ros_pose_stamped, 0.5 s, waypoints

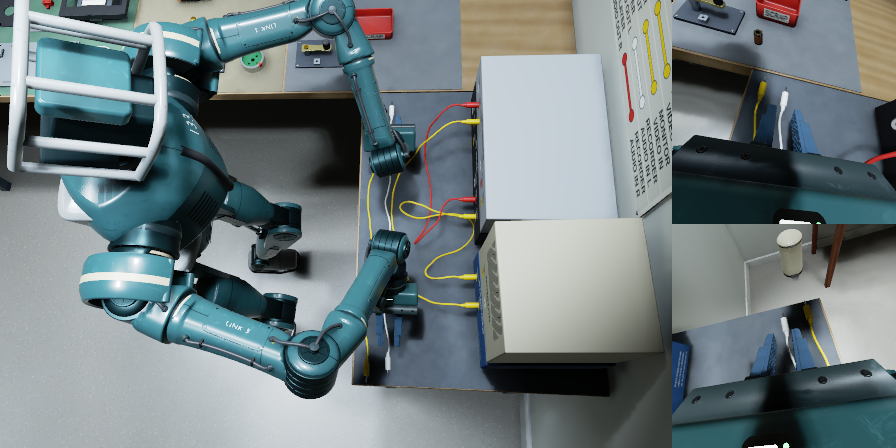R 460 -253 50, -1 -77 -64, -100 2 0, 23. L 456 246 49, 1 76 -64, 100 0 1, 22. Base. Camera 482 -385 1239, -11 30 -95, 99 4 -10
right_pose: {position: {x: 0.4595, y: -0.2525, z: 0.0496}, orientation: {x: 0.635, y: -0.646, z: 0.297, w: 0.302}}
right_gripper: {position: 0.0226}
left_pose: {position: {x: 0.4560, y: 0.2460, z: 0.0493}, orientation: {x: -0.641, y: -0.641, z: -0.300, w: 0.296}}
left_gripper: {position: 0.0222}
base: {forward: 0.0000, left: 0.0000, turn_left: 0.000}

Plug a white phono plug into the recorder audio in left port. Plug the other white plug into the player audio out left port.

right_pose: {position: {x: 0.4585, y: -0.2893, z: 0.0169}, orientation: {x: 0.640, y: -0.642, z: 0.299, w: 0.299}}
left_pose: {position: {x: 0.4571, y: 0.2867, z: 0.0177}, orientation: {x: -0.642, y: -0.640, z: -0.300, w: 0.296}}
base: {forward: 0.0002, left: 0.0000, turn_left: 0.000}
